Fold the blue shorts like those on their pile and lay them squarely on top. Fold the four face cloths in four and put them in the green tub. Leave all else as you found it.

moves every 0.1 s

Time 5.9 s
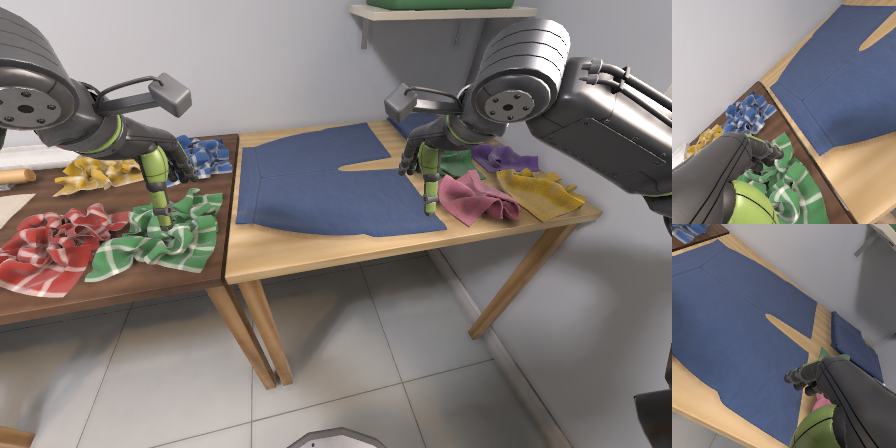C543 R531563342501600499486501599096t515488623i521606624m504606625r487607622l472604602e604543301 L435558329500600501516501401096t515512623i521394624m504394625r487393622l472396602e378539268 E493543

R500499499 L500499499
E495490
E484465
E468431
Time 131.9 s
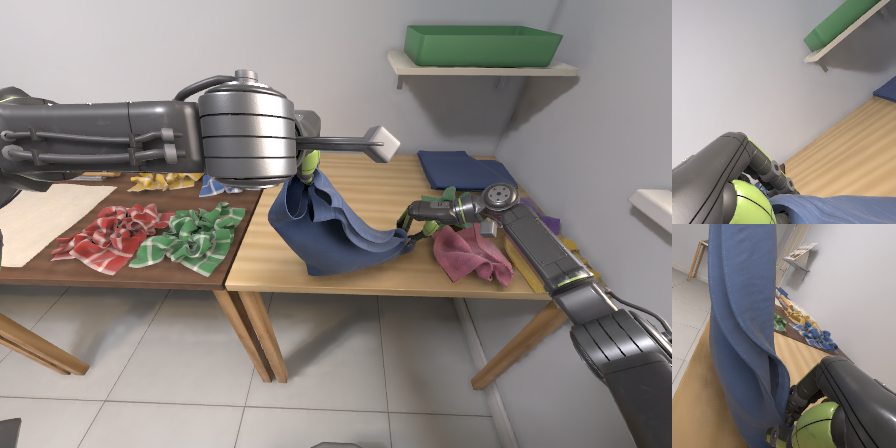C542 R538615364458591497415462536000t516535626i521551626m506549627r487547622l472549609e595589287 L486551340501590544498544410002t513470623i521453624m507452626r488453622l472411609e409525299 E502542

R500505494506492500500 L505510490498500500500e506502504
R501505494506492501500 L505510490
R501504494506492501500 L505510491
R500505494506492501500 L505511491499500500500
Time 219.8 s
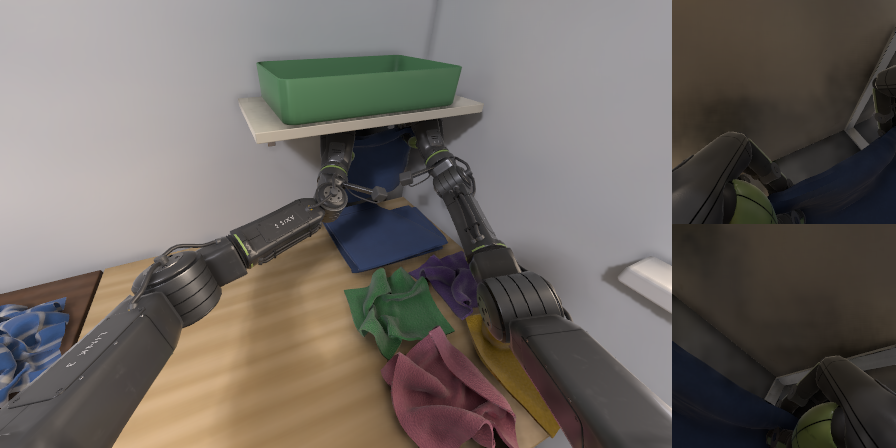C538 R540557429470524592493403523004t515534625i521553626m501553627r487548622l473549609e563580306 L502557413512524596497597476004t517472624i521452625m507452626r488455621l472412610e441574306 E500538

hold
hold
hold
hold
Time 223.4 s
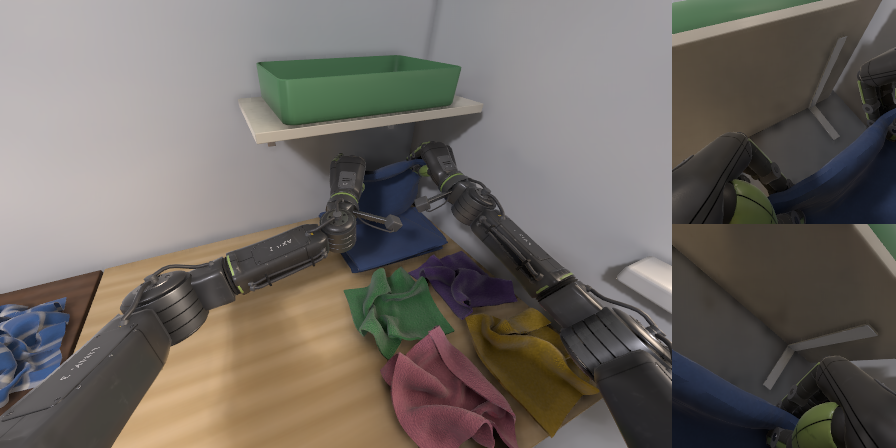C538 R546573413473545585486411543004t515534625i521553626m501552627r487548622l473549609e592586293 L507573397511545589494589455004t517472624i521452625m507453626r488455621l472412610e435581304 E500538

Re495504501
hold
R498498499e494505501
R499498499e494506501
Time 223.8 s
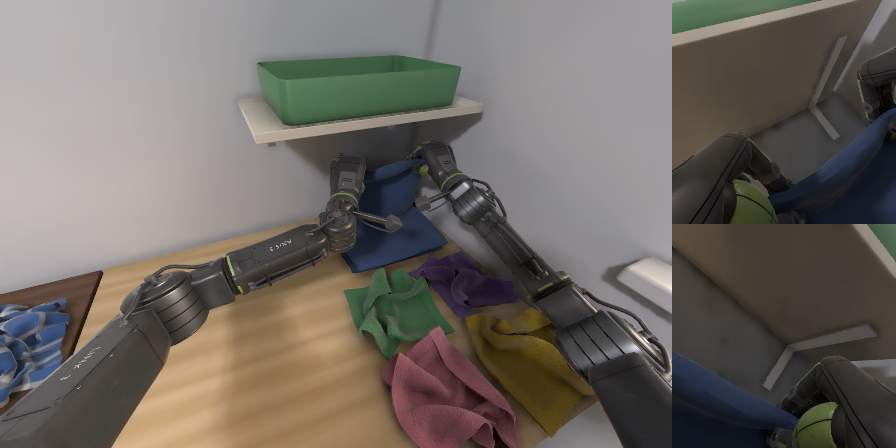C538 R546573413472545585486411543004t515534625i521553626m501552627r487548622l473549609e590587293 L507573397511545589494589455004t517472624i521452625m507453626r488455621l472412610e435581304 E500538

Re494505501
hold
Re495504501
hold
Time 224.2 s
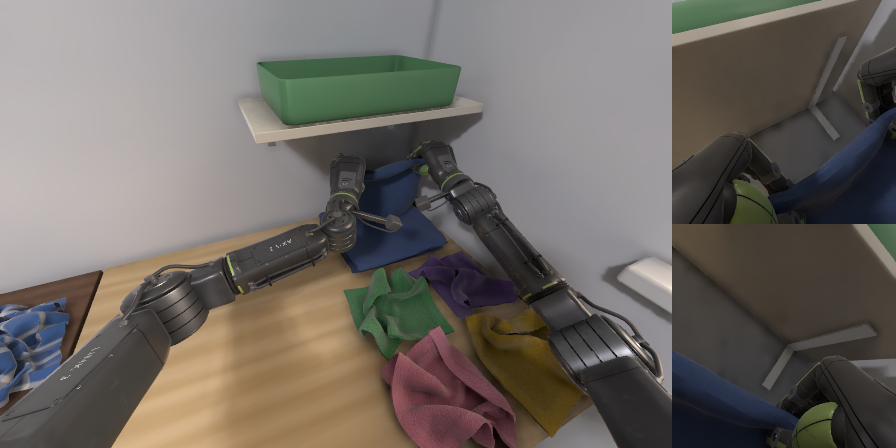C538 R546573413472546584486411543004t515534625i521553626m501552627r487548622l473549609e588589293 L507573397511545589494589455004t517472624i521452625m507453626r488455621l472412610e435581304 E500538

R499498499e493505501
R500497499501501500500e492506501
Re494504501
hold
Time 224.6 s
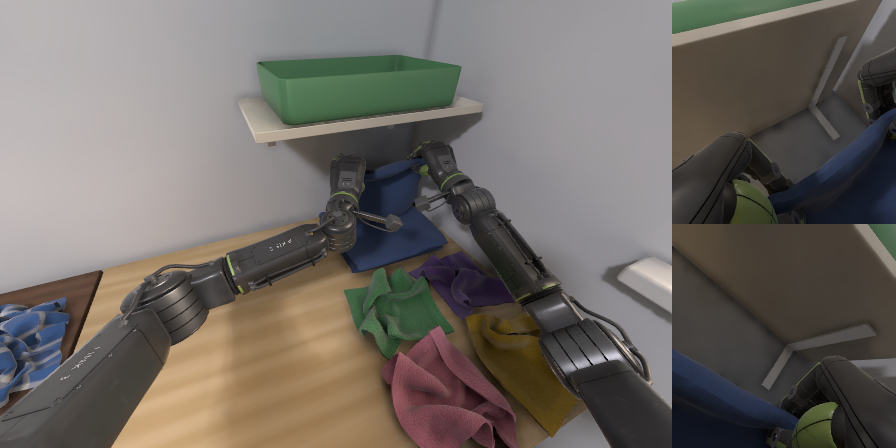C538 R546573413473545585486411543004t515534625i521553626m501552627r487548622l473549609e586592293 L507573397511545589494589455004t517472624i521452625m507453626r488455621l472412610e435581304 E500538

hold
hold
hold
hold
hold
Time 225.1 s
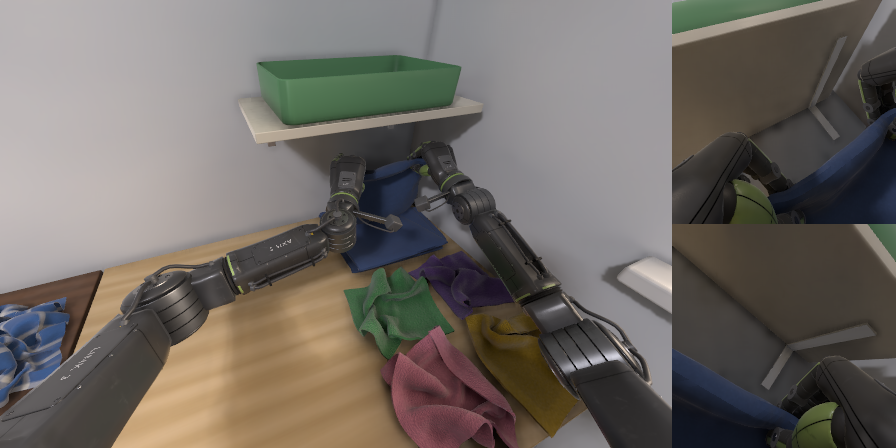C538 R546573413473545585486411543004t515534625i521553626m501552627r487548622l473549609e586592293 L507573397511545589494589455004t517472624i521452625m507453626r488455621l472412610e435581304 E500538

R500500495499500500500 L500501495499500500500
R502503491498500499500 L502504491498500500500
R504507487498500499500 L504507487497500500500
R505510484497500499500 L505510484497500500500
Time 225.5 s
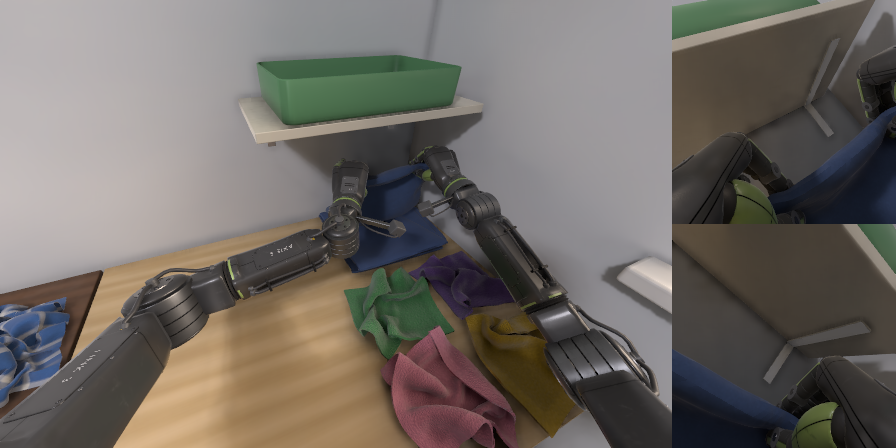C538 R547576410473548584485412546004t515534625i521553626m501552627r487548622l473549609e588594291 L509576393511548587494588452004t517472624i521452625m507453626r488455621l472412610e435583303 E500538

R505511483496500499500 L505512483496500501500
R505511483496500499500 L505512483496500501500e500504498
R505512484496500498500 L505512483496500501500e500504498
R505513485496500498500 L505513484496500500500e501506498
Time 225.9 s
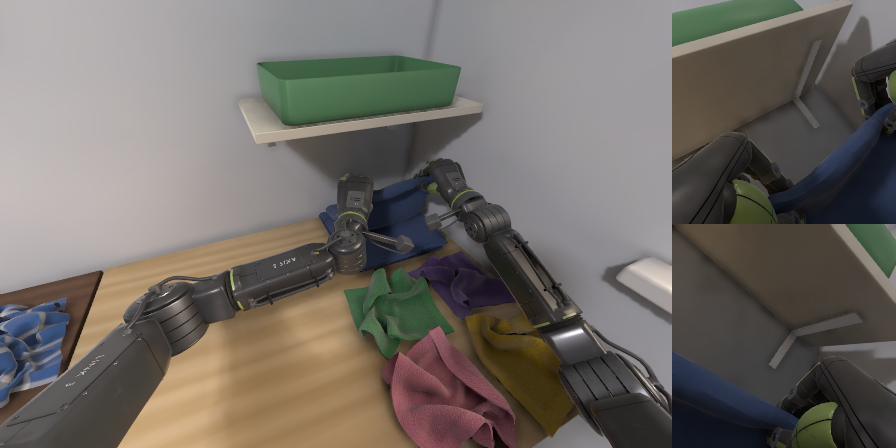C538 R550582403474553581484415551004t515534625i521553626m501552627r487548622l473549609e591599285 L512582386510553584493585447004t517472624i521452625m507453626r488455621l472412610e435585302 E500538

R505514485496500499500 L505513485496500500500
R504514485496499499500 L505514485496500501500
R504514486496499499500 L504514486496500501500
R504515486496500499500 L504515486495500501500
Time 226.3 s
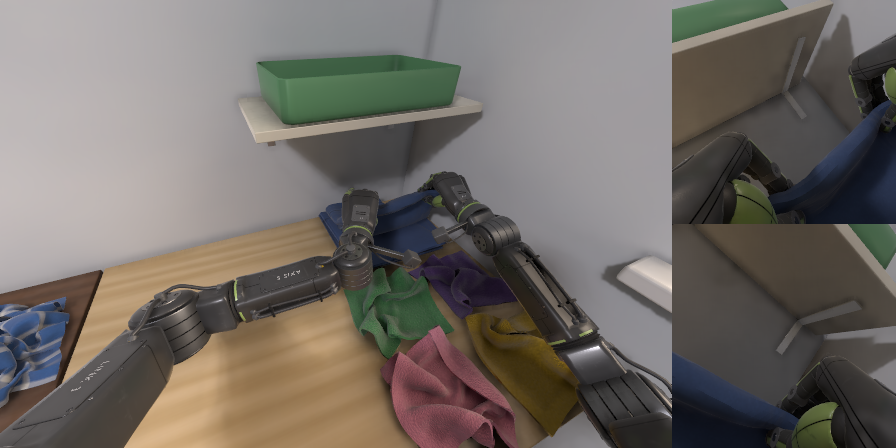C538 R553589397475559577482419556004t515534625i521553626m501552627r487548622l473549609e596601279 L514589381510558580493581442004t517472624i521453625m507453626r488455621l472412610e435588301 E500538

R504515486496500498500 L504515486495500501500
R504515487496500498500 L503515487496500501500
R503515488496500499500e503505490 L503516487496500500500
R503516488496500499500 L503516488495500500500
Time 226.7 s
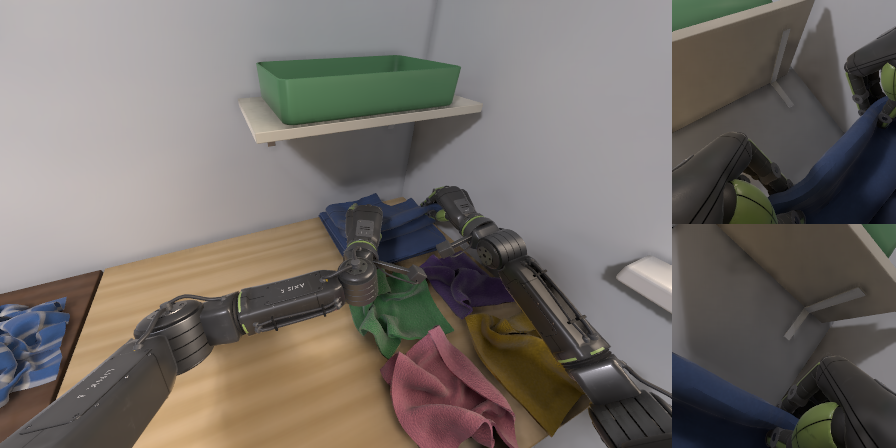C538 R555597391476564573481423561004t515534625i521552626m501552627r487548622l473549609e598604274 L516597375510564576492577437004t517472624i521453625m507453626r488455621l472412610e436592299 E500538

R503517489496500498500m504487494 L504516488495500501500e504505497
R504517490495500498500 L504516489496500501500e504504498
R503517490495500499500 L503517490496500501500e503506497
R502517491496500499500 L502518491496500501500e503507496
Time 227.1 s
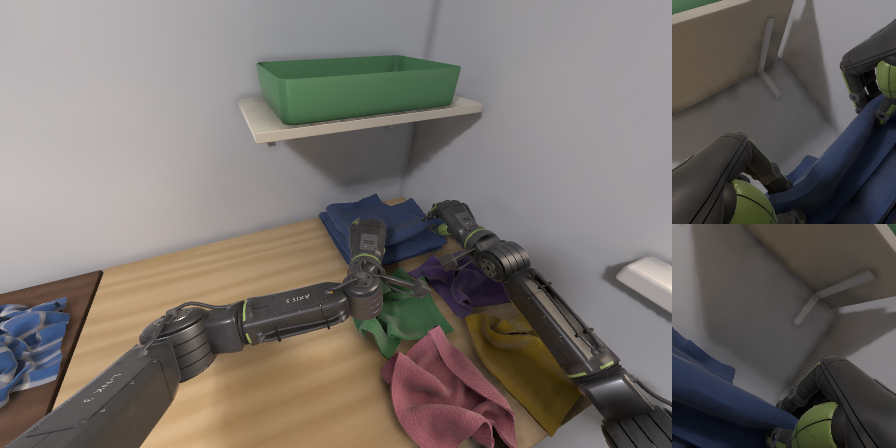C538 R557605387478569569479428566004t515534625i521552626m503552627r487548622l473549609e600605270 L518605371509569572491573432004t517472624i521453625m507453626r488455621l472412610e438595298 E500538

R501514494498500499500 L501515493497500500500t502469488e503506496
R500510496498500499500 L500510495498500500500e502504497
R500505497 L500506497e502502499
hold
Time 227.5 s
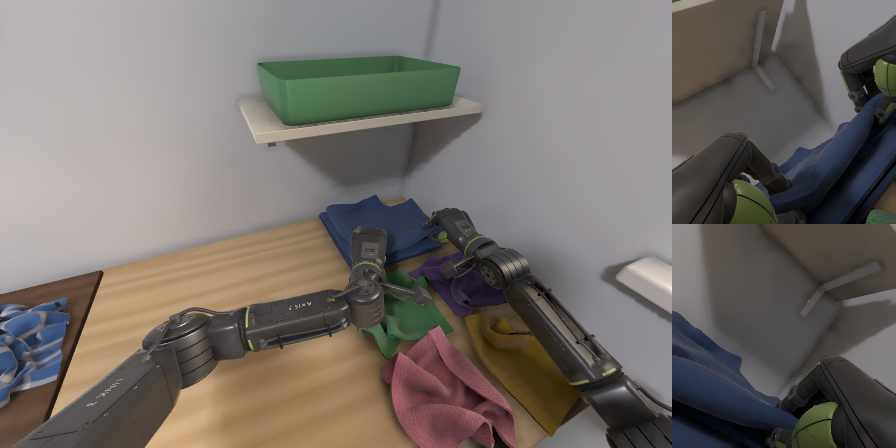C538 R557609386478571567478429567004t515533626i521552626m503552627r487548622l473549609e601606268 L519609370509570571491571430004t517472624i521453625m507453626r488455621l472412610e438597297 E500538

hold
R499499500
hold
Rt503534485i498482492m502488494r500501500l499501500 Lt502471489i498514493m498508495r500501499
R499498500t502520493i500496499m501499497r500508501l498508501 L499500499t500482495i499502498m497498498r499493500l500504501
R499497501t500499498i500513501m501512498r500515501l498521501 L499499499t499498499i500486501m498485500r499479502l501512501
R498496501t499488499i498518499m501522500r499522500l500523500 L499498500t498507500i500476502m498478500r498474502l502515500
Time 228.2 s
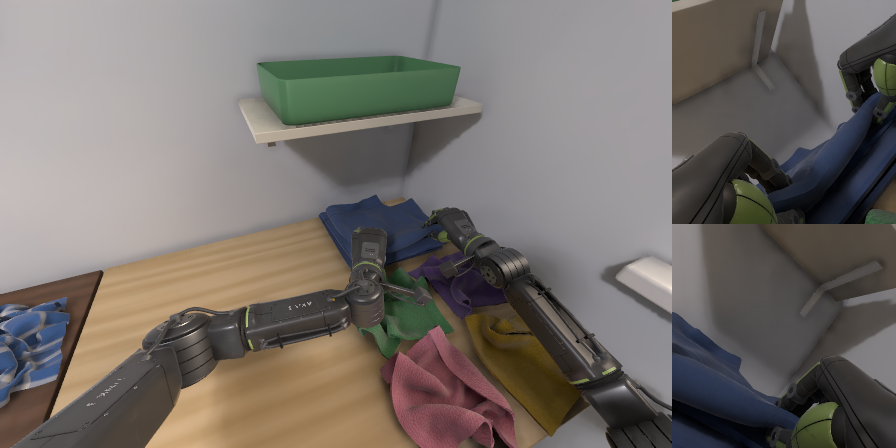C538 R557609386478571567478429567006t516535625i523556627m503556627r487555623l471557610e601605268 L519609370509570570491571430008t516470624i521448625m505447626r487448622l472417611e438597297 E500538

R498496501t499484499i498517498m501517498r501517499l501516499 L499497500t498510500i500480500m499479500r499479500l501509498
R498495501t499485500i499514498m501511499r501510499 L499496500t499510500i500482498m499486499r500491499l500504499
Rt500495500i500505499m500502499r501504499l501504499 L499496500t500504500i500494498m500495499r501497499l499498499
R499496500r500502500 L499496500t500500501i500499500
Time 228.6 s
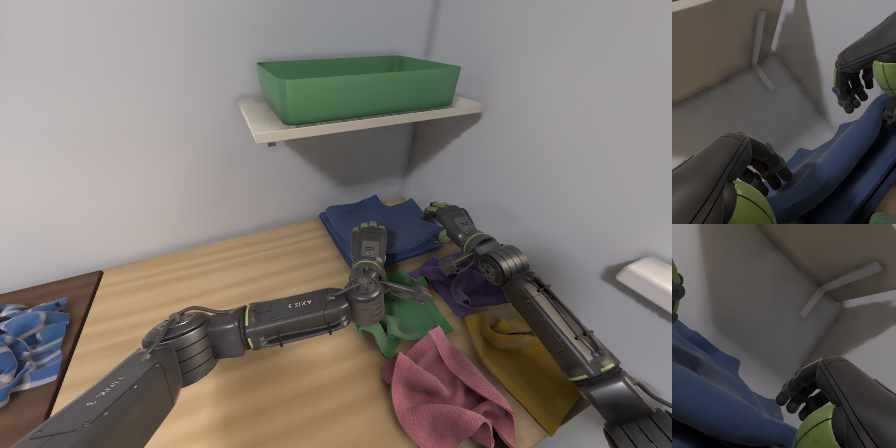C538 R557608387478571567478429567039t515519624i521574625m504573625r488572622l472573609e601605269 L519608370509571570491571430039t515480624i521425624m504427625r487428622l473427610e438596297 E500538

R499496501t500502500i500498500 L499497500
R499496501 L500497500t500499500
R498496500t500501500 L500497501i500501500
R498496500 L499496500
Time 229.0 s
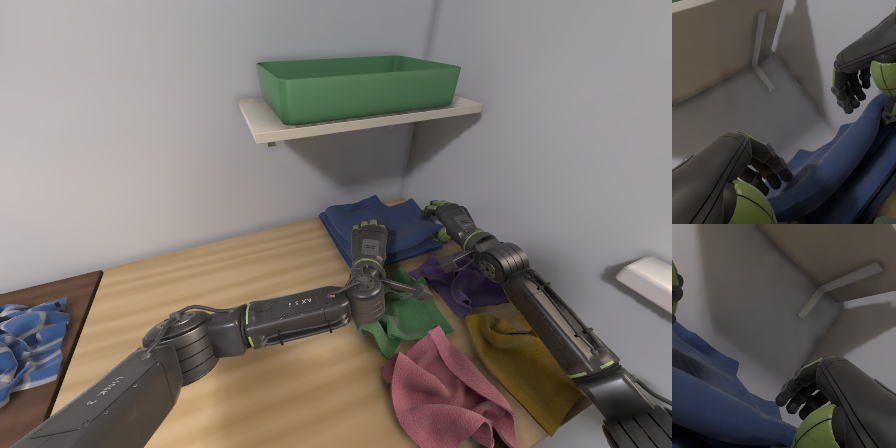C538 R557607387478571567478429567037t515521624i521572625m504573625r488573622l472575609e600605270 L519608371509571570491571430037t515479624i521427625m504427625r487427622l472425609e439596297 E500538

R499496501 L499497500
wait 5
R499499499
hold
hold
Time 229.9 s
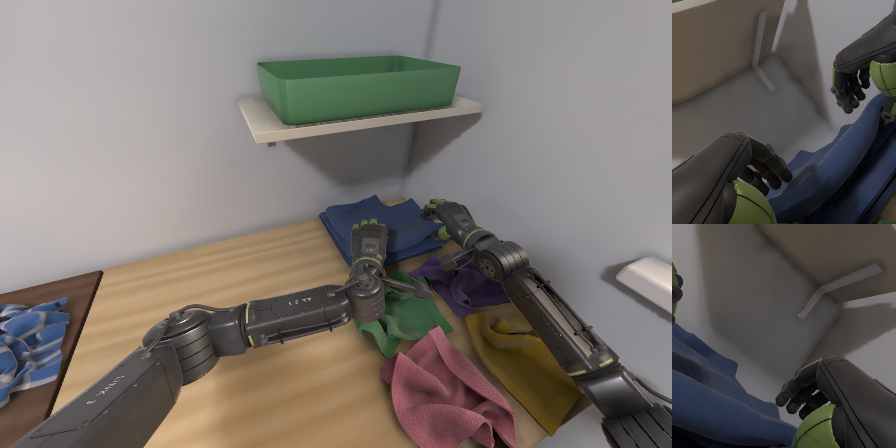C538 R557606388478571567478429567037t515521624i521572625m504573625r488573622l472575609e600604270 L519607371509571570491571430037t515479624i521427625m504427625r487427622l472425609e439596297 E500538

R501498494 L500498493
R503498488 L502497487
R505496482 L503496481
R505494478 L504495477e502503498
